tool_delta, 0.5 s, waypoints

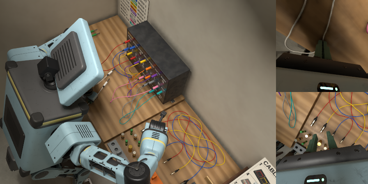R 159 1343 617, 7 93 37, 97 1 -23, 30. L -227 1502 884, 2 100 5, 85 1 -53, 3. Base. Camera 1519, 4 84 54, 100 -5 0

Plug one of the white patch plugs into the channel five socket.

R500500500 L485507501500499495497 B500500500
